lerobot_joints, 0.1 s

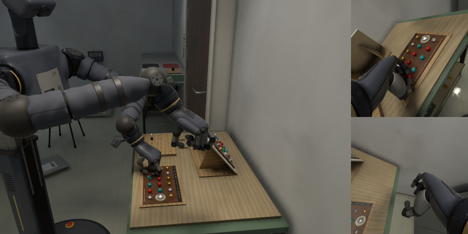R joints 92 37 -83 75 -114 70 -140, 698 -220 255, 0 0 -100, 100 0 0, 28, tips 16 17 107, 16 77 108, 6 43 74, -10 40 66, -21 39 59. L joints 62 17 -90 99 26 -77 80, 511 -34 13, 1 -1 -100, -99 16 -1, 2, tips 17 -34 105, 18 -58 107, 7 -45 63, -10 -43 56, -22 -42 51. Torso joints 738. Base. Camera 782 -857 625, -19 90 -39, 98 21 1
{"right_j1.pos": 92.2, "right_j2.pos": 37.3, "right_j3.pos": -82.6, "right_j4.pos": 75.5, "right_j5.pos": -113.7, "right_j6.pos": 70.1, "right_j7.pos": -139.6, "right_grip.pos": 29, "right_thumb_x.pos": 15.9, "right_thumb_y.pos": 16.9, "right_thumb_z.pos": 106.8, "right_index_x.pos": 16.0, "right_index_y.pos": 76.7, "right_index_z.pos": 107.8, "right_middle_x.pos": 6.4, "right_middle_y.pos": 43.3, "right_middle_z.pos": 74.1, "right_ring_x.pos": -9.9, "right_ring_y.pos": 39.9, "right_ring_z.pos": 65.9, "right_little_x.pos": -21.1, "right_little_y.pos": 38.7, "right_little_z.pos": 59.2, "left_j1.pos": 62.1, "left_j2.pos": 17.0, "left_j3.pos": -90.2, "left_j4.pos": 98.6, "left_j5.pos": 25.6, "left_j6.pos": -76.5, "left_j7.pos": 79.5, "left_grip.pos": 2, "left_thumb_x.pos": 17.3, "left_thumb_y.pos": -34.0, "left_thumb_z.pos": 105.2, "left_index_x.pos": 18.4, "left_index_y.pos": -58.2, "left_index_z.pos": 106.9, "left_middle_x.pos": 6.6, "left_middle_y.pos": -44.6, "left_middle_z.pos": 63.0, "left_ring_x.pos": -9.9, "left_ring_y.pos": -43.1, "left_ring_z.pos": 56.1, "left_little_x.pos": -21.8, "left_little_y.pos": -41.7, "left_little_z.pos": 50.7, "t1.pos": 737.7, "forward.pos": 0.0, "left.pos": 0.0, "turn_left.pos": 0.0}

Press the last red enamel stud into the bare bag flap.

{"right_j1.pos": 92.2, "right_j2.pos": 37.1, "right_j3.pos": -82.5, "right_j4.pos": 75.0, "right_j5.pos": -113.6, "right_j6.pos": 70.1, "right_j7.pos": -139.9, "right_grip.pos": 30, "right_thumb_x.pos": 15.9, "right_thumb_y.pos": 16.6, "right_thumb_z.pos": 106.0, "right_index_x.pos": 16.0, "right_index_y.pos": 77.0, "right_index_z.pos": 107.8, "right_middle_x.pos": 6.4, "right_middle_y.pos": 43.3, "right_middle_z.pos": 74.2, "right_ring_x.pos": -9.9, "right_ring_y.pos": 39.9, "right_ring_z.pos": 66.1, "right_little_x.pos": -20.7, "right_little_y.pos": 39.0, "right_little_z.pos": 58.3, "left_j1.pos": 62.0, "left_j2.pos": 16.9, "left_j3.pos": -90.2, "left_j4.pos": 98.3, "left_j5.pos": 26.1, "left_j6.pos": -76.8, "left_j7.pos": 79.1, "left_grip.pos": 0, "left_thumb_x.pos": 17.3, "left_thumb_y.pos": -37.0, "left_thumb_z.pos": 104.2, "left_index_x.pos": 18.9, "left_index_y.pos": -54.2, "left_index_z.pos": 105.9, "left_middle_x.pos": 6.6, "left_middle_y.pos": -44.6, "left_middle_z.pos": 62.9, "left_ring_x.pos": -10.0, "left_ring_y.pos": -43.0, "left_ring_z.pos": 56.0, "left_little_x.pos": -21.1, "left_little_y.pos": -40.9, "left_little_z.pos": 51.4, "t1.pos": 736.9, "forward.pos": 0.0, "left.pos": 0.0, "turn_left.pos": 0.0}
